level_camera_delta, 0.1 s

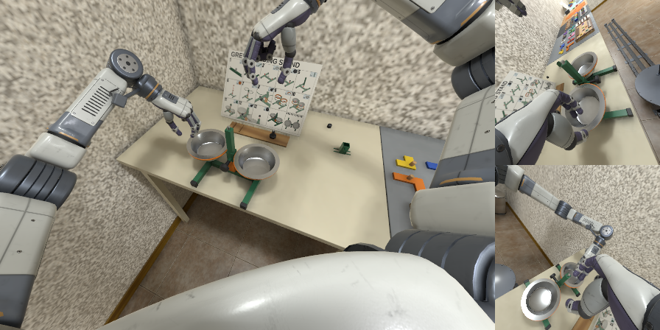R 47 188 397, -2 99 -12, -100 -3 -5, 45, tips 15 17 124, 24 77 126, 6 77 126, -10 40 66, -21 39 60. L -208 391 441, 0 100 0, -100 0 2, 30, tips 15 -24 125, 24 -70 125, 7 -70 125, -10 -40 66, -21 -39 60. Base. Head -16 52. Camera 1414, 0 79 61, 100 0 0

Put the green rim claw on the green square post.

R543529514499503499501t500500500i500500500m500500500r500500500l500500499 L500500500t500500500i500500500m500500500r500500500l500500500 B500500500
